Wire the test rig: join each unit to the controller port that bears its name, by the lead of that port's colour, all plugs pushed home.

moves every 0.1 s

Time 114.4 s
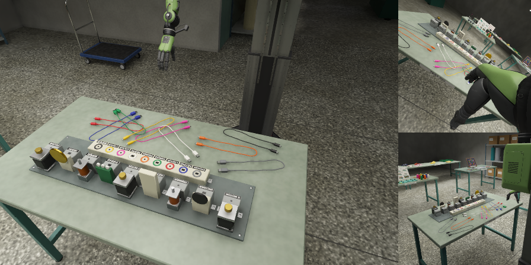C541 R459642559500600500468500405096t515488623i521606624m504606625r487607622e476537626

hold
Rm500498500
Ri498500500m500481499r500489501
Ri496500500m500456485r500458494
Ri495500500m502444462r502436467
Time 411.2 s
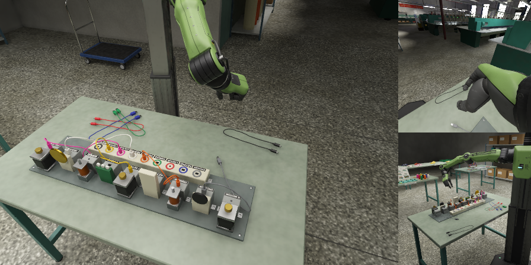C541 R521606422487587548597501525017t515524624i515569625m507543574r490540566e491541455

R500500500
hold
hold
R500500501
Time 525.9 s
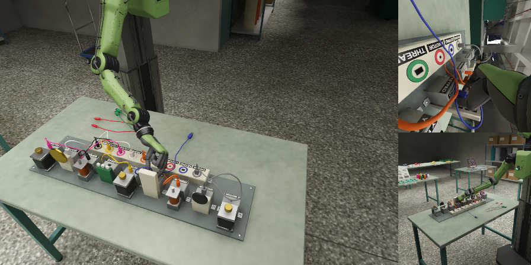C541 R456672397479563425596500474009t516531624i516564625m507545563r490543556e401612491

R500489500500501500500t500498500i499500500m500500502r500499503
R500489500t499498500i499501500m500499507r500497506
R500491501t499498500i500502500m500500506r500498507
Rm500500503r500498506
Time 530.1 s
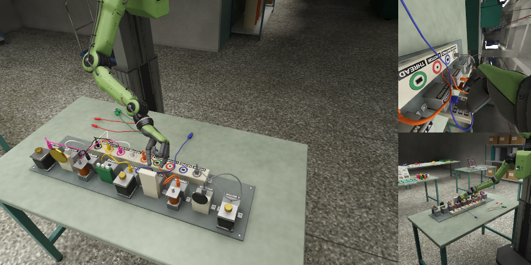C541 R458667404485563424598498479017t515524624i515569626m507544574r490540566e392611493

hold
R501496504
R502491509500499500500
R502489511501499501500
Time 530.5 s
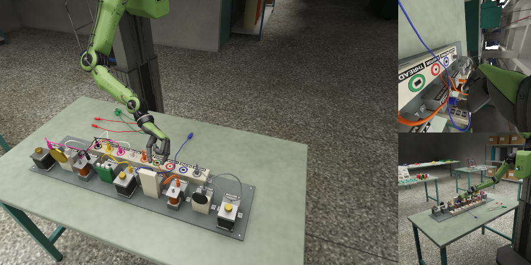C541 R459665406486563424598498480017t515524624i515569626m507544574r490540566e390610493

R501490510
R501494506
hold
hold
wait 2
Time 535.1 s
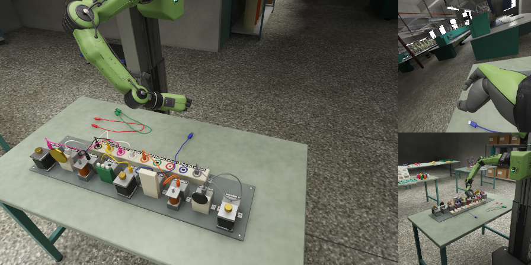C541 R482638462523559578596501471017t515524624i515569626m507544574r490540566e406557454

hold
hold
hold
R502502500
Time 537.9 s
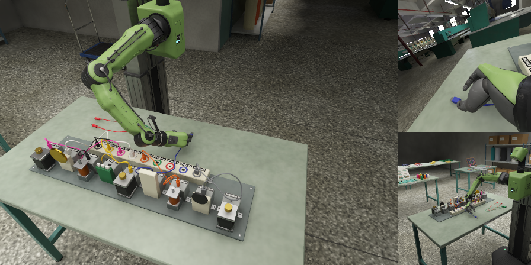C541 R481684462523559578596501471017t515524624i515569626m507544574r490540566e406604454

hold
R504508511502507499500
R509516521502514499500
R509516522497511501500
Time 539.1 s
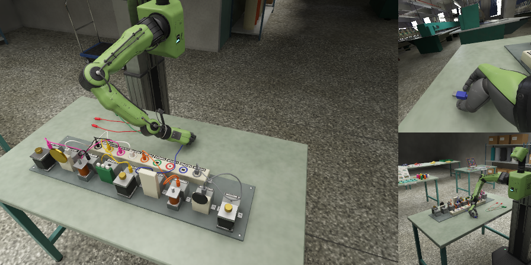C541 R486694471529572563591500458017t516524624i516569625m507544574r490540566e401608458

Rt498500500i499500500
Rt498504500i499496500
hold
Rt499505500i500495500
Rt499505500i500494500
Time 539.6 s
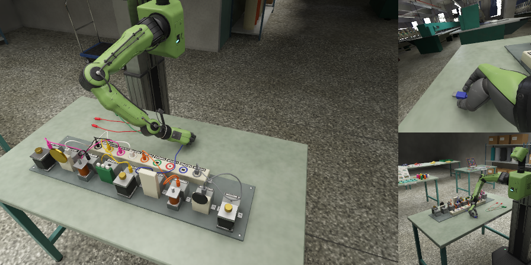C541 R486694471529572563591500458013t516528625i515567626m507544574r490540566e401608458

Rt499505500i500494500
Rt499505500i500493500
Rt499505500i500492500
Rt499505500i500491499
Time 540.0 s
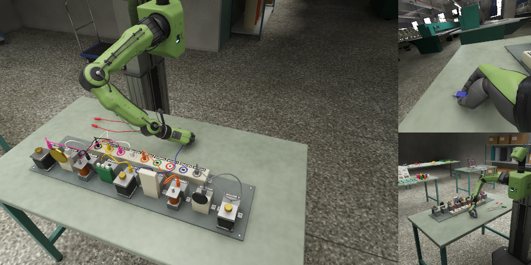C541 R486694471529572563591500458005t516533625i516562627m507544575r490540566e401608458

Rt499505500i501490499
Rt499504499i501491498
Rt500512496i502485495m500500497r500500498
Rt500519493i503478491r500500497
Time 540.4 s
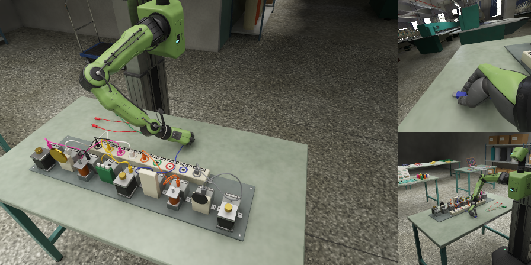C541 R486694471529572563591500458003t516534625i516560627m507544573r490540565e401608458

Rt501521491i504477490m500500497
Rt501522491i504476490m500500497r500500497
Rt500521492m500500497r500500497
Ri493479491m500500497
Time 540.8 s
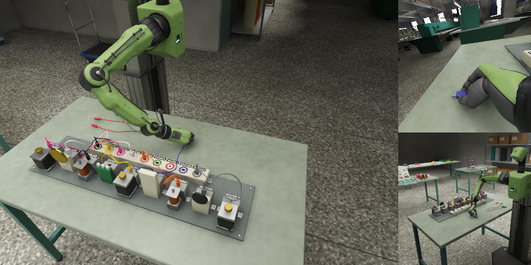C541 R486694471529572563591500458002t516535624i517559626m507544569r490540561e401608458

Ri501476490m500500497r500500497
hold
R500495499503497499500m500500497r500501497
R502487498506493498500
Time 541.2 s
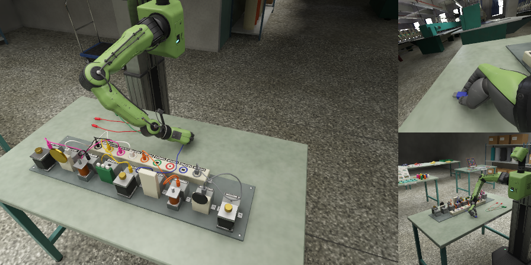C541 R486692471527570566592500461002t514534624i516559626m507544566r490541558e402607457

R505476497510489497500t503519494i504479492m500500497r500501498
R508467495510487496500t503513496i503485495m500500497r500501499
R519463488501487494500t503510497i502487496m500501498r500501499
R531464481490488493500t503511497m500501498r500501499
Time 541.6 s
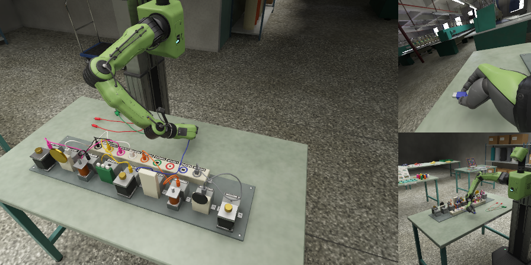C541 R492678467519565574598495479003t515533625i517559627m507544563r490542556e410600452

R536473477481493494500r500501499
R536484477476499496500t502513496
R531492480474502497500t503515496i502485495
R525497483474503498500t503517495i502483494
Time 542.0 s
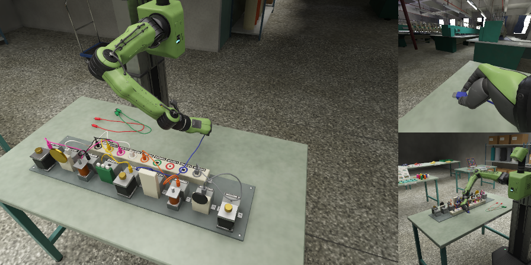C541 R505673458520583552598485485004t515533625i516559627m507545562r490543556e418590448

R519499487478504499500t503519494i502481493
R513499491484504499500t503517494i502482493
R506499495491502499500t502512496i502488496
hold
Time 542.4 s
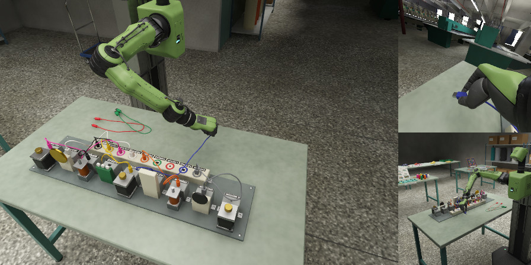C541 R511673452523593528597480485004t515533625i516559626m507545562r490543556e421587448

R500500500
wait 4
R499501501
hold
hold
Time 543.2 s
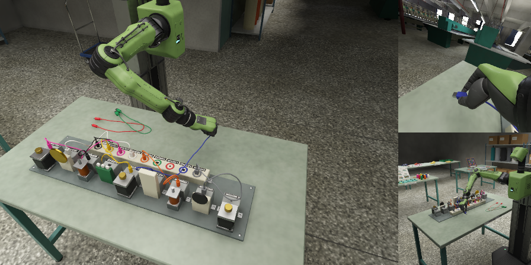C541 R511673453524593529597480485004t515533625i516559626m507545562r490543556e420588448

hold
B498500496
B491500482
B483501466
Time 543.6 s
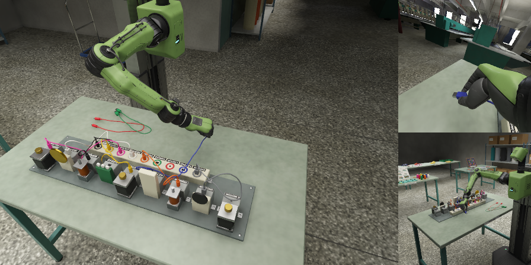C541 R504673450524593528596481481004t515533625i516559626m507545562r490543556e416587449

B477501459
B478500466
B485500481
hold
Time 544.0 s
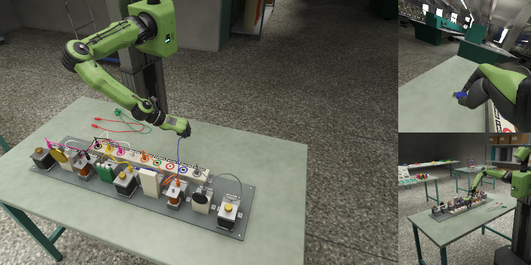C541 R483672450528593525594479472004t515533625i516559626m507545562r490543556e394588457

hold
hold
hold
hold
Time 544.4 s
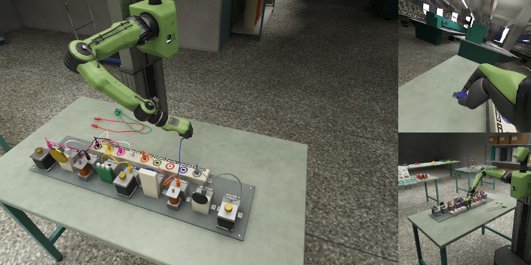C541 R485673450527593525594480472004t515533625i516559626m507545562r490543556e395588457

hold
hold
hold
hold
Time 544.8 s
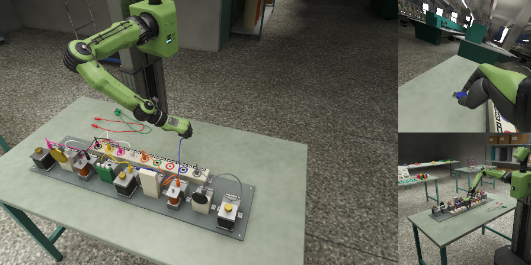C541 R485673449527593525594480472004t515533625i516559626m507545562r490543556e394588457

hold
R503499494493501501500
R507498488485502503500
R509495484478503504500
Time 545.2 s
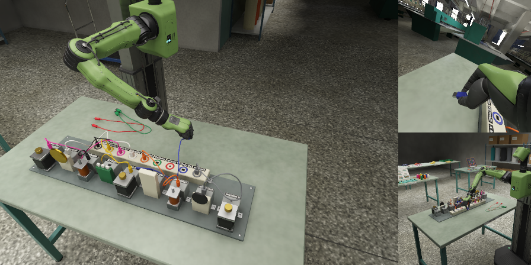C541 R486672445525596510594479473004t515533625i516559626m507545562r490543556e395586457

R508491482474504505500
R505487480473504506500
R501484478473504507500
R498482475473504509500
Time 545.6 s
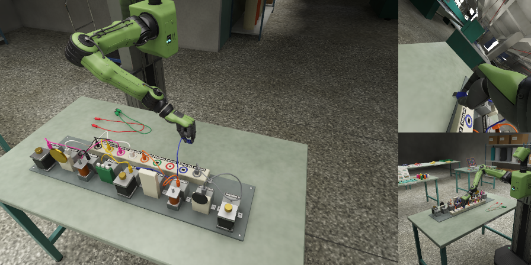C541 R487666435515594470595478477004t515533625i516559626m507545562r490543556e399581456

R495481472473504510500
R493481467473502512500
R492482465475501514500
R493485467479501513500
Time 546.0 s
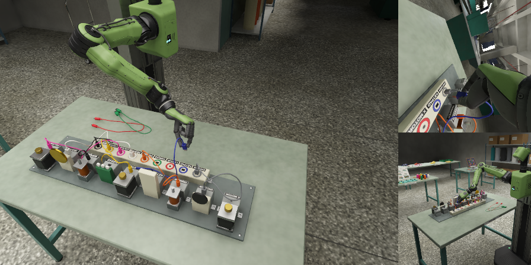C541 R484658419498577436597487481004t515533625i516559626m507545562r490543556e406573455

R496489473485500510500
R498494485492500506500
R499498496
hold
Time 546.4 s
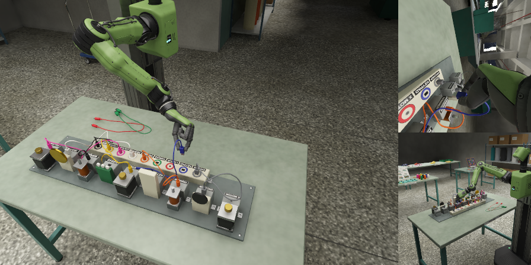C541 R483656413492570429598493482004t515533625i516559626m507545562r490543556e410570455

R500499500500500500500
Rt503513497
R500501500
R500505501e499505500
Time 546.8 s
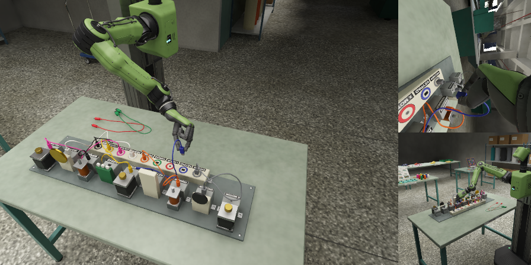C541 R483656413492570429598493482004t516533625i516559626m507545562r490543556e410570455

R500513501e499514500
R500521500e502519500
R501526500e505520499
R501526500e506520499
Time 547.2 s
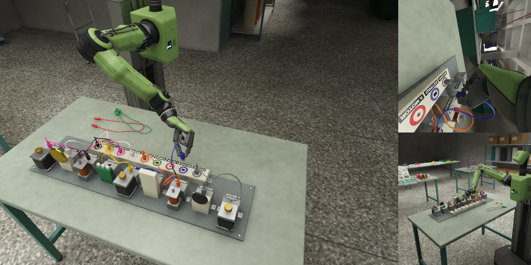C541 R483665413492570429598493482004t516533625i516559626m507545562r490543556e411577455

R501524500e502522500
R500518500e495524501
R500510500e494516501
hold
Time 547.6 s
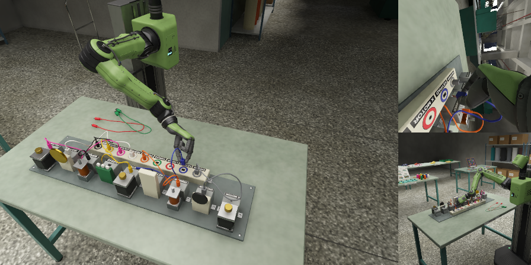C541 R483672413492570429598493482004t516533625i516559626m507545562r490543556e410586455

hold
R500499501
hold
hold
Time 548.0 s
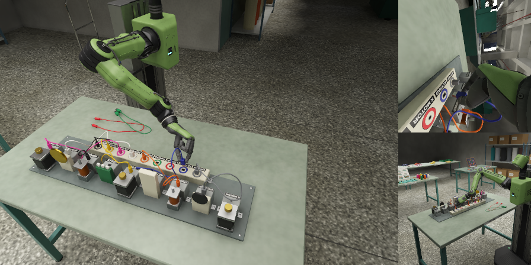C541 R483671413492570429598493482004t516533625i516559626m507545562r490543556e410586455

R500497500t501513496e500497500
R500490500e500491500
R500485500e500486500
R500487501e499487500
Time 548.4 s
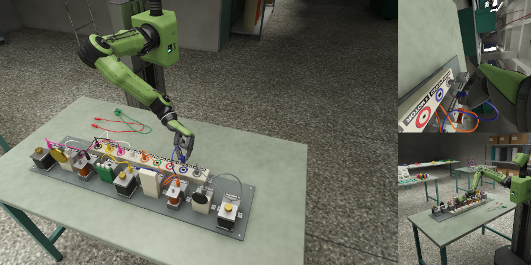C541 R483667413492570429598493482004t516533625i516559626m507545562r490543556e410582455

R500493501e499494500
R500499500
hold
hold
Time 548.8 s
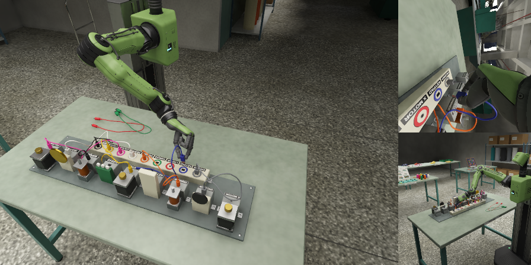C541 R483666413492570429598493482004t516533625i516559626m507545562r490543556e410581455

hold
R499496508498501500500
R499493516496501500500
R501490527495499501500
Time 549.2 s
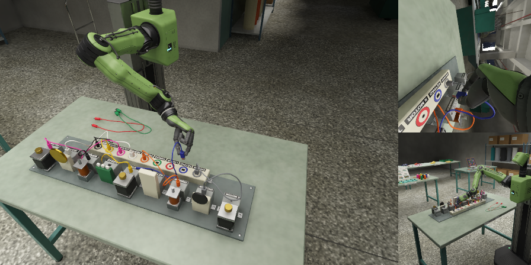C541 R482664418492567426598492482004t516533625i516559626m507545562r490543556e410581455

R504491534496496503500
R509503532500492506500
R512516525505488509500t500513496
R511522515507489509500
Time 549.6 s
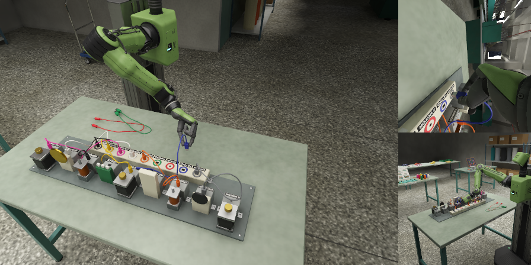C541 R486667430495568427600502495004t515533625i516559626m507545562r490543556e417576455

R506520506507492506500i502487496
R502512502505496503500i502488496
hold
hold
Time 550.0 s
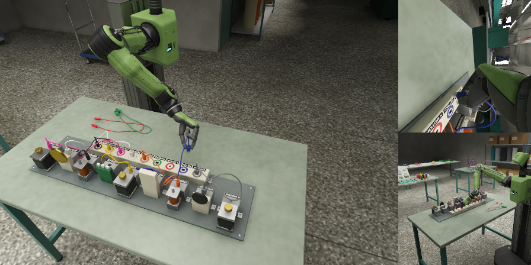C541 R487671431496572430600507501004t515534625i516559626m507545562r490543556e422575455

hold
hold
hold
B505500495
B517500483
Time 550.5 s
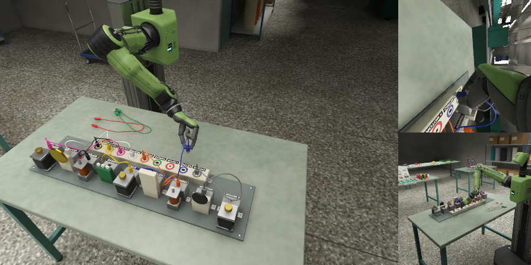C541 R486671430495572430600506499004t515534625i516559626m507545562r490543556e421575455

B532499467
R502502497 B542499458
B541499460
R500501499 B530499471
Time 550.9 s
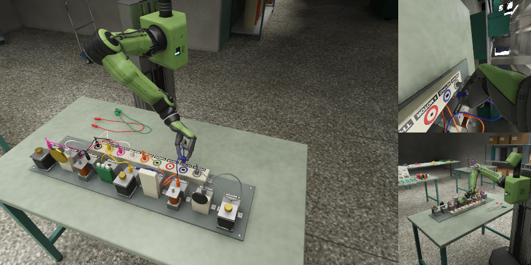C541 R483672414487572432599507488004t515534625i516559626m507545562r490543556e420575448

B514500486
R498497504
hold
hold
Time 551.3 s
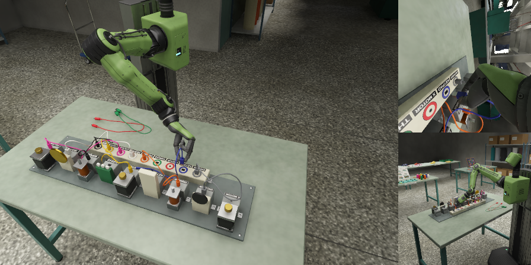C541 R482671414486572432599506487004t515534625i516559626m507545562r490543556e420575446

hold
hold
hold
hold
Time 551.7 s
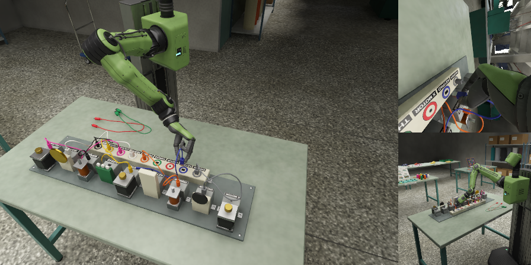C541 R482671414486572432599506486004t515534625i516559626m507545562r490543556e420575447

hold
hold
R500502500500504499500
R500504500499509498500
R502505501499510497500
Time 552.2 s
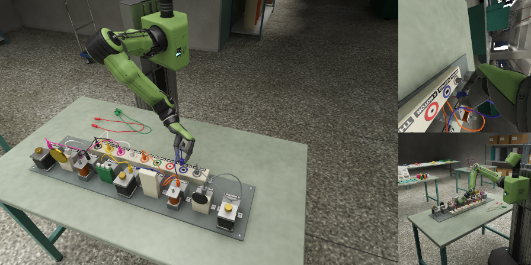C541 R481672413483572432598505480004t515534625i516559626m507545562r490543556e425574446

R504506501499509496500
R502508500499507497500
R501509500500504499500
R500507500
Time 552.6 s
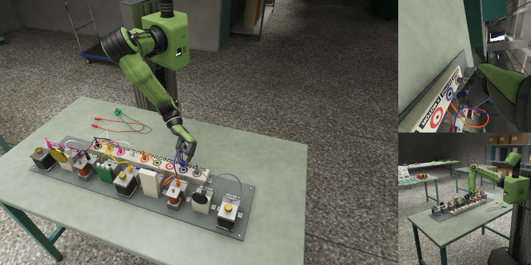C541 R482675414479572434595501470004t515534625i516559626m507545562r490543556e437573445

R500504500500500501500
hold
hold
hold
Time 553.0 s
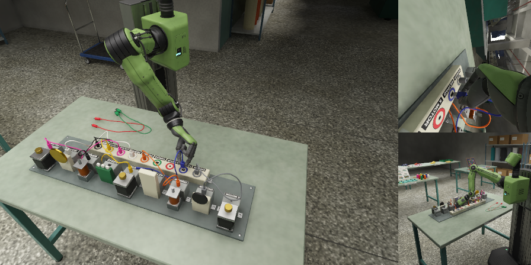C541 R482677414478572434595502470004t515534625i516559626m507545562r490543556e438574445

R500501499501501499500t503516495i502485496
R501503499i502485495
R501505499501501500500i503484495
R501505500500501500500
